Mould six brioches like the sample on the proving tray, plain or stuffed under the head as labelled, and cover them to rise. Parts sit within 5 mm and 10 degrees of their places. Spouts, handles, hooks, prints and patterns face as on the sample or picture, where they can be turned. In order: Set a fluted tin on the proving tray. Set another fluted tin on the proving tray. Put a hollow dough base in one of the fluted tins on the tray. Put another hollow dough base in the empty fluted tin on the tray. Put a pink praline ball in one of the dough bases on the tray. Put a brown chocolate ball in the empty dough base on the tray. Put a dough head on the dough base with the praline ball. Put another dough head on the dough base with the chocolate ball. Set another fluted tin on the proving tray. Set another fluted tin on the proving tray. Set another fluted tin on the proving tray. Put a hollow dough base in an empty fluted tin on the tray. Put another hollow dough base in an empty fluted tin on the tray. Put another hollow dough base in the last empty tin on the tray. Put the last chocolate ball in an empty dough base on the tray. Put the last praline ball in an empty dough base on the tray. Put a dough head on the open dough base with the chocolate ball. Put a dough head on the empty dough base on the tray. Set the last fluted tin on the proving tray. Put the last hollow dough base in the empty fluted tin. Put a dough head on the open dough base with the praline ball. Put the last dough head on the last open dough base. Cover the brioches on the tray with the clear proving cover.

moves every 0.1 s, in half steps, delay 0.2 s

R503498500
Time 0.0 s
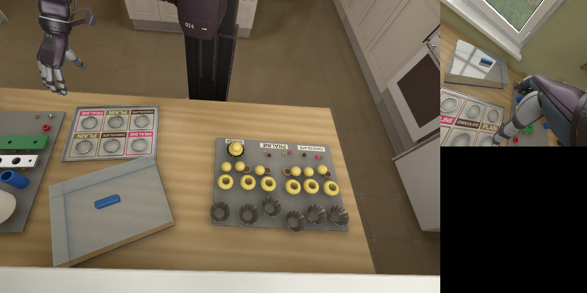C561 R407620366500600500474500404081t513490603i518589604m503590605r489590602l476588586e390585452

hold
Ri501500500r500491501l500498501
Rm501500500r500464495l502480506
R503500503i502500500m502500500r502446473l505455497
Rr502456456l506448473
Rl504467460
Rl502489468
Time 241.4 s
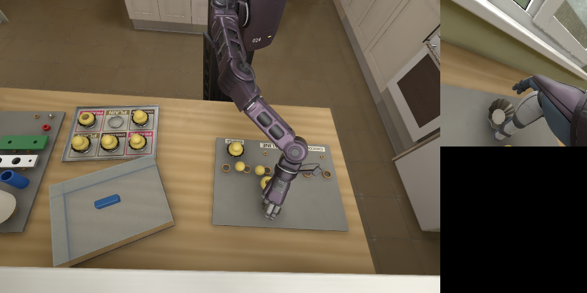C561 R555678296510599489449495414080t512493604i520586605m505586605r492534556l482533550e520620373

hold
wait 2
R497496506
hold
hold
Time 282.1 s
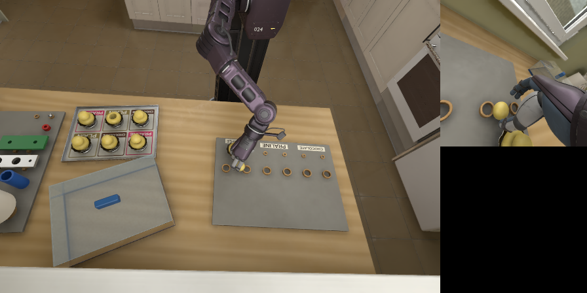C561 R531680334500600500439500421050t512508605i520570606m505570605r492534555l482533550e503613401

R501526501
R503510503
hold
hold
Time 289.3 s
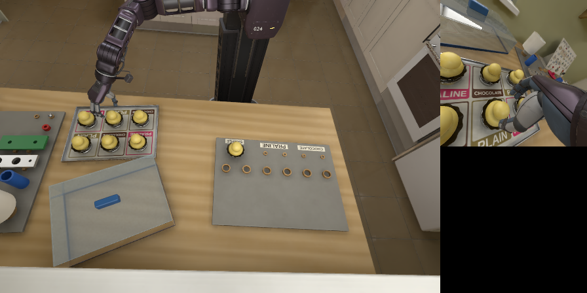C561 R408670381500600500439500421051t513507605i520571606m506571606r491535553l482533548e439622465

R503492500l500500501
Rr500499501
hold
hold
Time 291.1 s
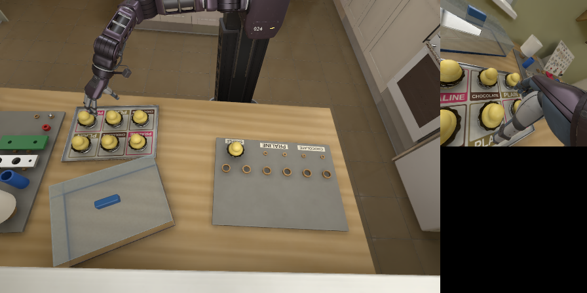C561 R408666381500600500439500421078t513494604i518584605m503585605r490586602l477580590e439622465

R525450442500496500500t500511500i500488500m500488500r500489500l500492500
R532468418500494500500t500506500i500494500m500488500r500489500
R536486414t500507500i500495500m500495500r500489500l500499499
R531496428500496500500i500496500m500495500r500495500
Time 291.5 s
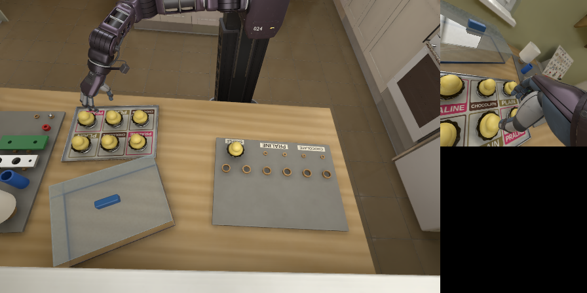C561 R411657374500600500440500420048t513509605i518568605m503571605r490572602l477566592e440619460

R523498447t500500499i500499500m500499500r500496500
R513498470t500503500i500497500m500498500
Rt500500501i500499500m500500501r500499500
R503498500t500505500i500497500m500499500
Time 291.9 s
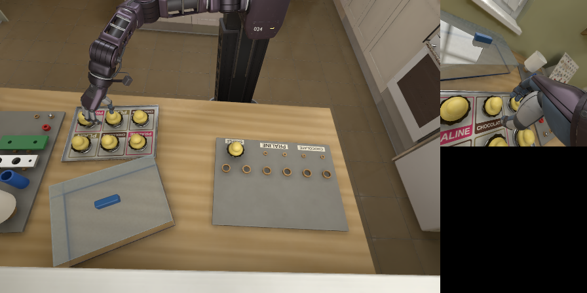C561 R416657360500600500442500419039t513513604i518565605m503565605r490564602l477566592e445613445

Rt500501500i500499500
Ri500501500m500498500
Ri500501500m500499500
hold
hold
R501498504
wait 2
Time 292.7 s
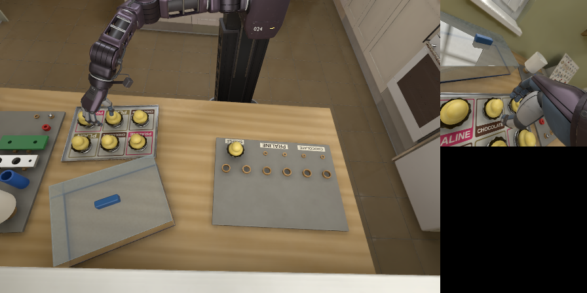C561 R416657360500600500442500419035t513515604i518563605m503564605r490564602l477566592e445613445

hold
B500499501
B498496503
B494492508
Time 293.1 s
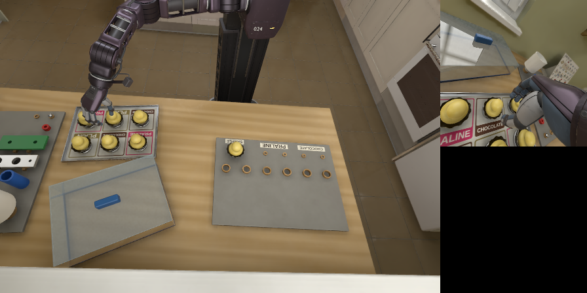C561 R416657360500600500442500419035t513515604i518563605m503564605r490564602l477566592e445613445

B491486513
B488481518
B484475523
B481470528
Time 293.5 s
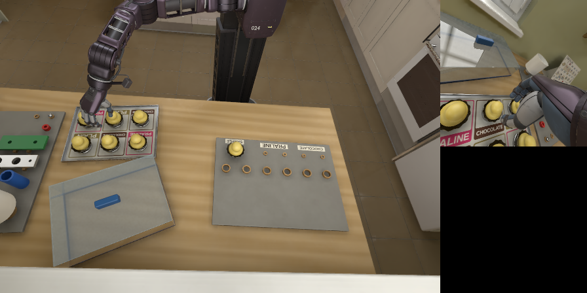C561 R415657357500600500445500417035t513515604i518563605m503564605r490564602l477566592e441613443

B478465532
B476462536
B474457540
B472452544
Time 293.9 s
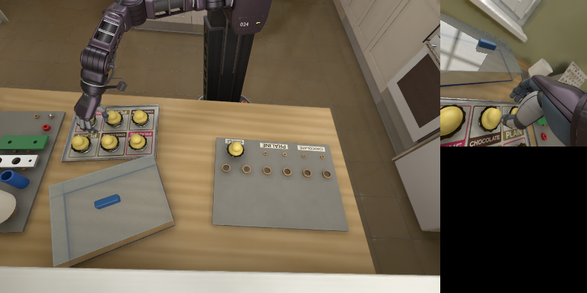C561 R413657351500600500453500412035t513515604i518563605m503564605r490564602l477566592e431613439

B470449547
B468446550
R501500501 B467445551
B465443553
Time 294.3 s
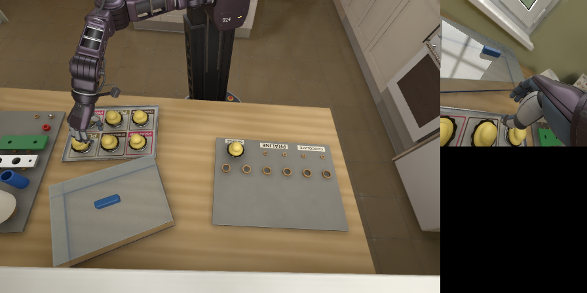C561 R412657341500600500466500406035t513515604i518563605m503564605r490564602l477566592e417613431

B465441555
B464438557
B464438557
B463438557
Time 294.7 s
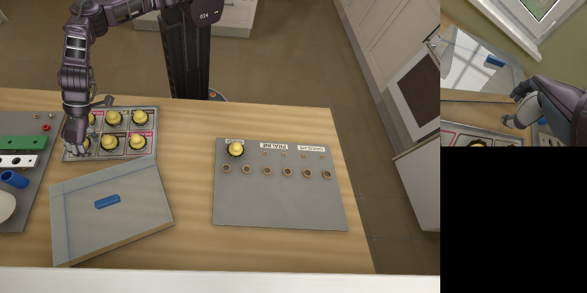C561 R412657330500600500482500402035t513515604i518563605m503564605r490564602l477566592e403613419

B463438557
B464440555
B465441555
B466443553
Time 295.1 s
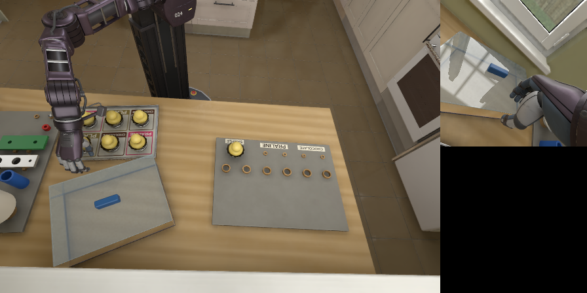C561 R414657318500600500499500400035t513515604i518563605m503564605r490564602l477566592e389613404

B467444551
B469448548
B471451545
B473455542
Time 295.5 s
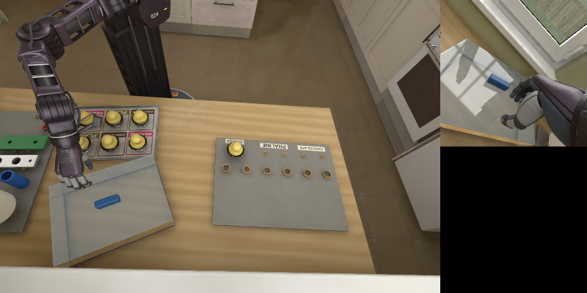C561 R417657308500600500515500401035t513515604i518563605m503564605r490564602l477566592e380613389

B475459538
B477463535
B480468530
B483472526
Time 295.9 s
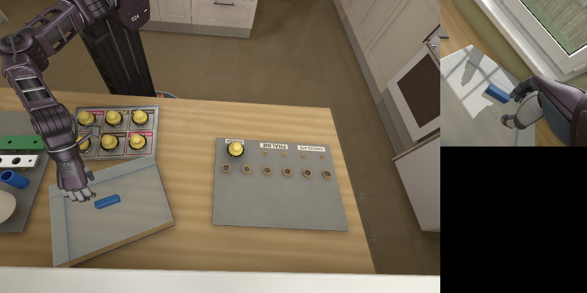C561 R421657300500600500526500404035t513515604i518563605m503564605r490564602l477566592e374613377

B486478521
B489483516
B492488511
B496494506
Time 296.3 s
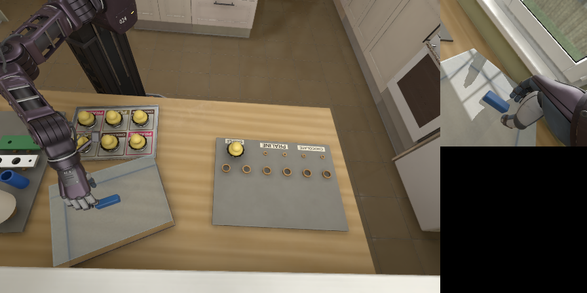C561 R424657296500600500533500406035t513515604i518563605m503564605r490564602l477566592e372613369

hold
hold
hold
hold
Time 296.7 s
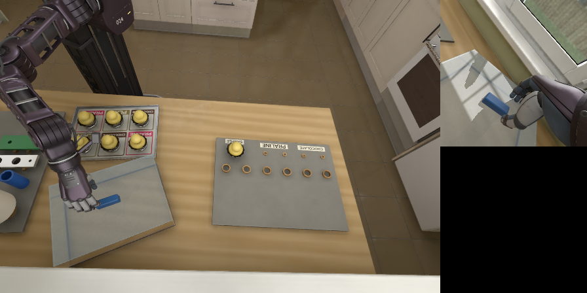C561 R425657296500600500534500406035t513515604i518563605m503564605r490564602l477566592e371613368

hold
R511504500
R523510497
R525514497
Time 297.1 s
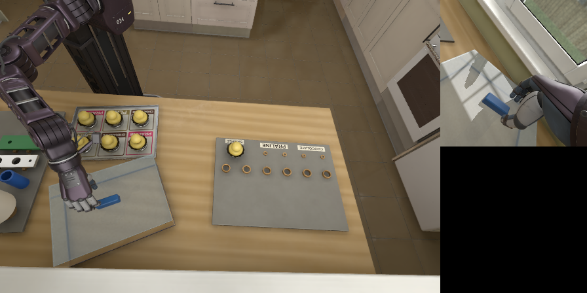C561 R425657295500600500534500406035t513515604i518563605m503564605r490564602l477566592e372613368

R518514499
R508508500
hold
R500498503
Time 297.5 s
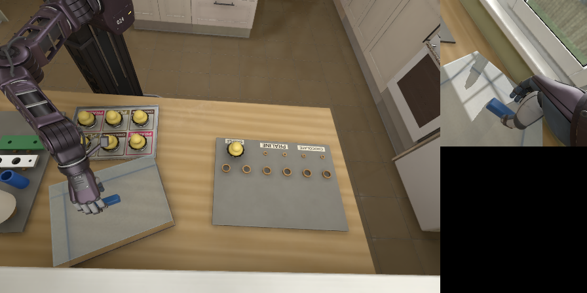C561 R429660295500600500534500406035t513515604i518563605m503564605r490564602l477566592e376613368

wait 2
R500518503500496500500
R500540503500492500500
R500550503
R500544503
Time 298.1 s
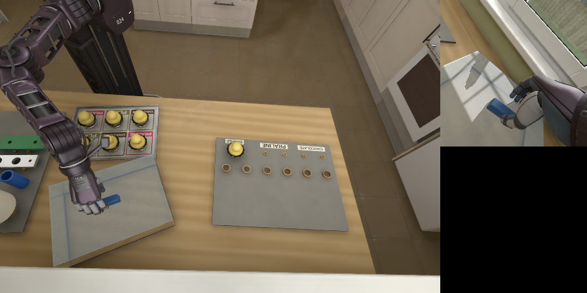C561 R429662295500600500535500406035t513515604i518563605m503564605r490564602l477566592e376614367

R500526503
hold
hold
hold
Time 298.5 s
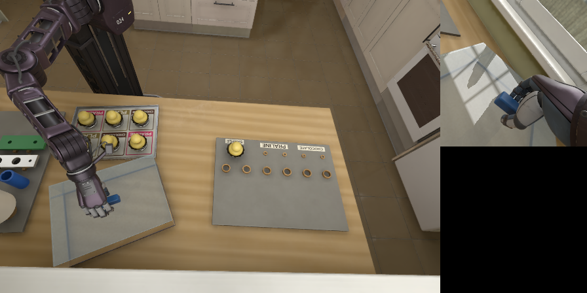C561 R429670294500600500537500407036t513515604i518563605m503564605r490564602l477566592e377616367

Rt500512500i500488500m500488500r500488500l500488500
hold
Rt500512500i500488500m500488500r500488500l500489500
Rt500506498i500497499m500499499l500494500
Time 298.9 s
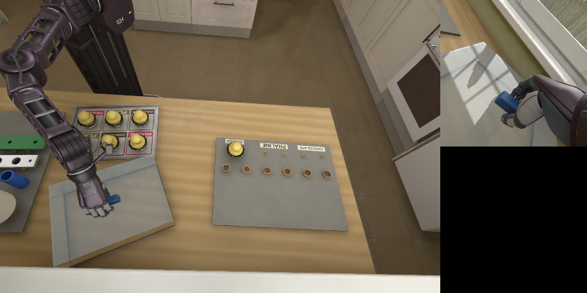C561 R429670295500600500537500407020t513523605i518555606m503555606r489556603l477557592e377616367

Rt502515495i500493497m500497498r500496499l500497500
Rt503525490i499489495m500495497r501494498
Rt503526489i499488495m500494497l501498499
Rt503526489i499487495m501492497
R499494504r500494498
R499490504
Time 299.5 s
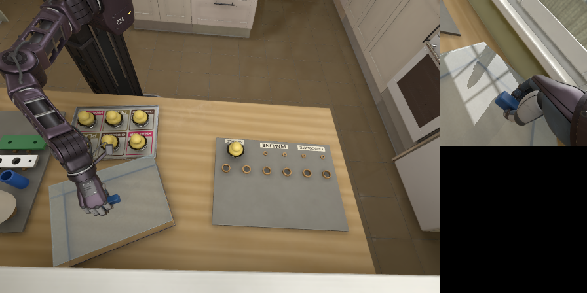C561 R429670294500600500537500407015t513525604i517553605m503554605r490553603l477553592e377616367

R500476503i500487496l501499500
R500456503m500493497
R501432504
R501410507497502500500t501525489i500485494l500499500
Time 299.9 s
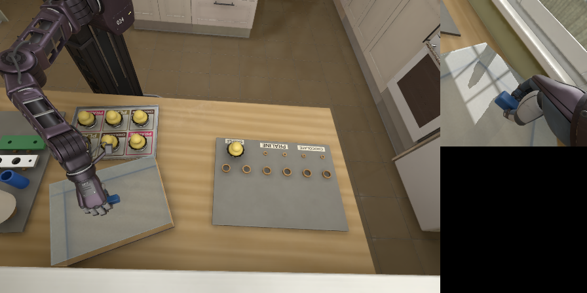C561 R429667294500600501537501407015t514526604i517554605m504553605r489552603l477552592e376615367

R507406513499504499500
R517412523500504500500t498524490i499483494
R531430537500504500500
R546448550
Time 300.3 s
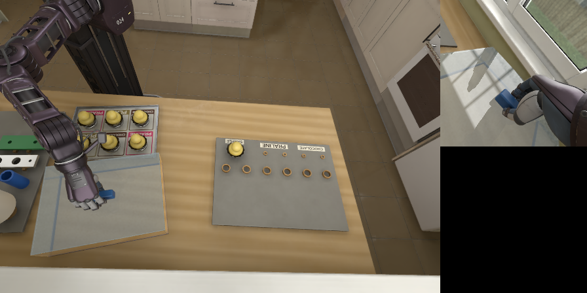C561 R430651296500600500535500406015t515526604i518554605m504553605r489551602l477551592e376611368

R553470560500504500500
R559482563500504500500
R553492557500504500500e513490502
R545494549t498524489i501484494l500499500e513488502
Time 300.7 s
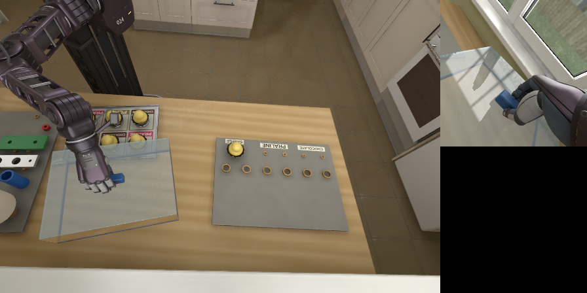C561 R440645306500600500533500405015t515526604i516554605m504553605r489551602l477551592e377609368

R528494534500502500500
R511492520
hold
R499492504
